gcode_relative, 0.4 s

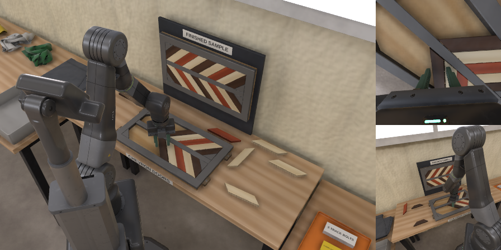R 303 -268 35, 0 0 -100, -6 -100 0, 39. Base. Camera -690 -170 1124, 70 -15 -70, -21 -98 -1

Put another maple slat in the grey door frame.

G91 G1 X-18.5 Y-14.6 Z32.8 A0.1 B0.0 C3.3 S39.1
